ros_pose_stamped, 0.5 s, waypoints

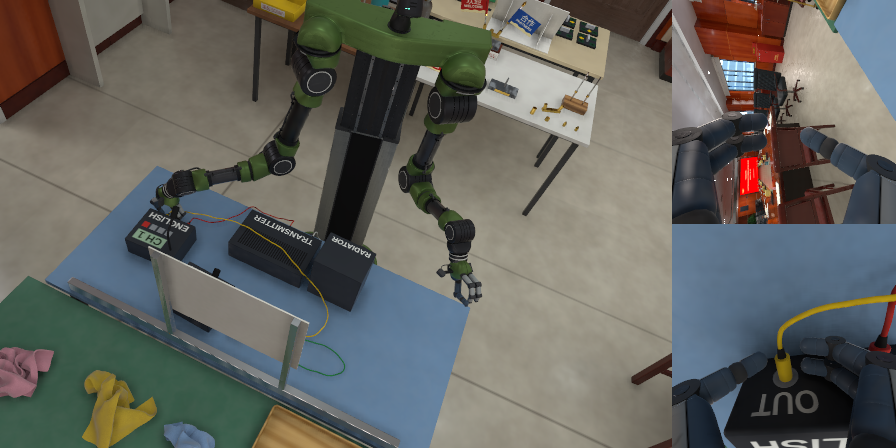R 292 -669 28, 10 -6 -99, 25 97 -3, 32, tips 0 -25 129, 12 24 131, -12 24 131. L 530 431 288, 88 40 -26, -24 -10 -97, 32, tips 0 25 130, 12 -24 131, -12 -24 130. Base. Camera 1406 -75 1631, -62 2 -78, -17 97 16
right_pose: {position: {x: 0.2918, y: -0.6691, z: 0.0277}, orientation: {x: 0.126, y: 0.990, z: -0.021, w: 0.051}}
right_gripper: {position: 0.0319}
right_thumb: {thumb_x: 0.0000, thumb_y: -0.0251, thumb_z: 0.1290}
right_index: {index_x: 0.0115, index_y: 0.0238, index_z: 0.1305}
right_middle: {middle_x: -0.0115, middle_y: 0.0238, middle_z: 0.1307}
left_pose: {position: {x: 0.5300, y: 0.4306, z: 0.2877}, orientation: {x: -0.668, y: 0.429, z: -0.327, w: 0.513}}
left_gripper: {position: 0.0317}
left_thumb: {thumb_x: 0.0000, thumb_y: 0.0248, thumb_z: 0.1296}
left_index: {index_x: 0.0115, index_y: -0.0243, index_z: 0.1309}
left_middle: {middle_x: -0.0115, middle_y: -0.0239, middle_z: 0.1304}
base: {forward: 0.0000, left: 0.0000, turn_left: 0.000}

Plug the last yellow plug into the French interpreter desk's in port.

right_pose: {position: {x: 0.2825, y: -0.6582, z: 0.0799}, orientation: {x: 0.160, y: 0.984, z: -0.007, w: 0.082}}
right_thumb: {thumb_x: 0.0000, thumb_y: -0.0254, thumb_z: 0.1289}
right_index: {index_x: 0.0115, index_y: 0.0232, index_z: 0.1304}
right_middle: {middle_x: -0.0115, middle_y: 0.0231, middle_z: 0.1305}
left_pose: {position: {x: 0.5373, y: 0.4216, z: 0.2921}, orientation: {x: -0.592, y: 0.517, z: -0.316, w: 0.531}}
left_thumb: {thumb_x: 0.0000, thumb_y: 0.0250, thumb_z: 0.1297}
left_index: {index_x: 0.0115, index_y: -0.0243, index_z: 0.1310}
left_middle: {middle_x: -0.0115, middle_y: -0.0237, middle_z: 0.1305}
base: {forward: 0.0001, left: 0.0000, turn_left: 0.000}
